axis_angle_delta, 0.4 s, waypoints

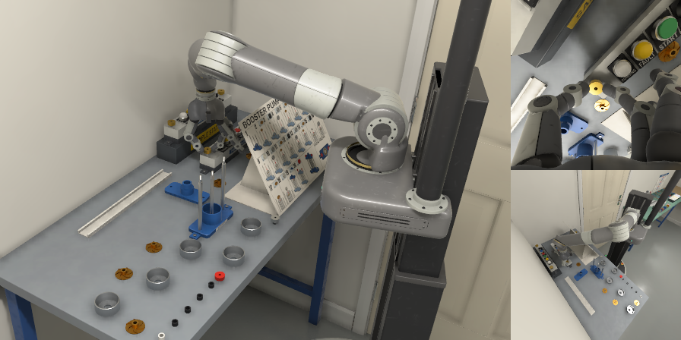R 552 -337 940, -3 -3 -100, -93 -37 4, 20, tips 0 -23 175, 30 95 176, 0 21 177, -30 106 172. Base. Camera 140 1292 1903, 13 -84 -53, -98 -19 6

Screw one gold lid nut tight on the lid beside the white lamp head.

position: -0.1 -0.1 0.0; rotation: 0.05 -0.09 -0.99 7.1; gripper: 0.5; thumb: 0.0 0.4 -0.2; index: 0.0 0.0 0.0; middle: 0.0 -0.6 -0.2; ring: 0.0 0.2 -0.1
base: 0.0 0.0 0.0
